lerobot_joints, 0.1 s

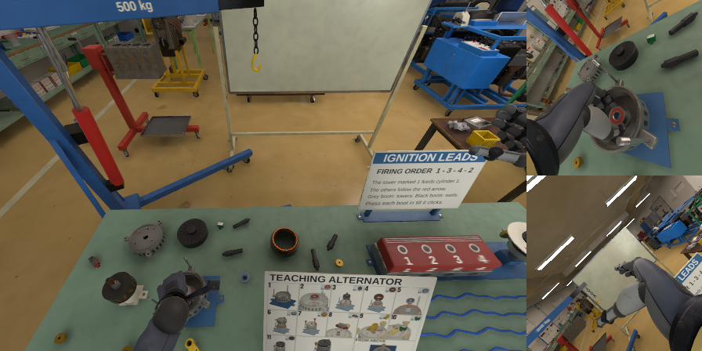R joints -18 31 54 137 71 -37 69, 418 -407 1401, 77 63 6, 60 -76 25, 96, tips 15 -12 123, 21 106 124, 4 106 125, -13 107 122, -28 104 102. L joints -27 12 -15 119 -26 -66 55, 330 231 878, 0 0 -100, -87 -50 0, 22, tips 16 -20 125, 16 -69 125, 6 -45 63, -10 -43 56, -22 -42 51. Torso joints 891. Base. Camera 130 -3 1603, 70 -2 -72, -3 -100 0
{"right_j1.pos": -17.8, "right_j2.pos": 30.8, "right_j3.pos": 53.5, "right_j4.pos": 137.5, "right_j5.pos": 70.5, "right_j6.pos": -37.4, "right_j7.pos": 68.8, "right_grip.pos": 100, "right_thumb_x.pos": 14.9, "right_thumb_y.pos": -12.0, "right_thumb_z.pos": 123.1, "right_index_x.pos": 21.1, "right_index_y.pos": 105.6, "right_index_z.pos": 124.2, "right_middle_x.pos": 3.9, "right_middle_y.pos": 106.3, "right_middle_z.pos": 125.3, "right_ring_x.pos": -12.6, "right_ring_y.pos": 106.7, "right_ring_z.pos": 121.6, "right_little_x.pos": -28.2, "right_little_y.pos": 104.4, "right_little_z.pos": 102.2, "left_j1.pos": -27.4, "left_j2.pos": 12.5, "left_j3.pos": -14.9, "left_j4.pos": 119.3, "left_j5.pos": -26.1, "left_j6.pos": -66.4, "left_j7.pos": 55.4, "left_grip.pos": 23, "left_thumb_x.pos": 15.7, "left_thumb_y.pos": -20.3, "left_thumb_z.pos": 124.5, "left_index_x.pos": 15.5, "left_index_y.pos": -69.4, "left_index_z.pos": 125.1, "left_middle_x.pos": 6.4, "left_middle_y.pos": -44.8, "left_middle_z.pos": 63.0, "left_ring_x.pos": -10.1, "left_ring_y.pos": -43.3, "left_ring_z.pos": 55.7, "left_little_x.pos": -21.9, "left_little_y.pos": -41.8, "left_little_z.pos": 50.6, "t1.pos": 890.7, "forward.pos": 0.0, "left.pos": 0.0, "turn_left.pos": 0.0}

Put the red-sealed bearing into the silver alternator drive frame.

{"right_j1.pos": -17.8, "right_j2.pos": 30.8, "right_j3.pos": 53.5, "right_j4.pos": 137.5, "right_j5.pos": 70.5, "right_j6.pos": -37.4, "right_j7.pos": 68.8, "right_grip.pos": 100, "right_thumb_x.pos": 14.9, "right_thumb_y.pos": -12.0, "right_thumb_z.pos": 123.1, "right_index_x.pos": 21.1, "right_index_y.pos": 105.6, "right_index_z.pos": 124.3, "right_middle_x.pos": 3.9, "right_middle_y.pos": 106.3, "right_middle_z.pos": 125.3, "right_ring_x.pos": -12.6, "right_ring_y.pos": 106.7, "right_ring_z.pos": 121.6, "right_little_x.pos": -28.2, "right_little_y.pos": 104.3, "right_little_z.pos": 102.2, "left_j1.pos": -27.4, "left_j2.pos": 12.5, "left_j3.pos": -14.9, "left_j4.pos": 119.3, "left_j5.pos": -26.0, "left_j6.pos": -66.5, "left_j7.pos": 55.4, "left_grip.pos": 8, "left_thumb_x.pos": 16.2, "left_thumb_y.pos": -25.3, "left_thumb_z.pos": 124.0, "left_index_x.pos": 16.0, "left_index_y.pos": -64.9, "left_index_z.pos": 124.6, "left_middle_x.pos": 6.4, "left_middle_y.pos": -44.5, "left_middle_z.pos": 63.1, "left_ring_x.pos": -10.2, "left_ring_y.pos": -43.6, "left_ring_z.pos": 55.5, "left_little_x.pos": -21.5, "left_little_y.pos": -41.8, "left_little_z.pos": 50.6, "t1.pos": 890.7, "forward.pos": 0.0, "left.pos": 0.0, "turn_left.pos": 0.0}
